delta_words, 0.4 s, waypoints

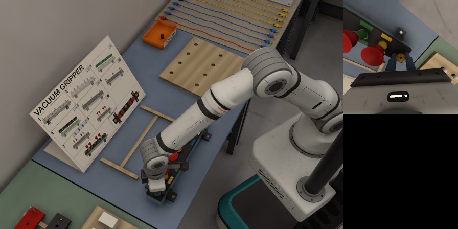R -50 1093 494, -1 100 0, 14 0 -99, 24. Base. Camera 1177, 0 81 59, 100 0 0

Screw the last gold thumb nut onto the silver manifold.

R down 5 tipaway 0 close 24 B501500500
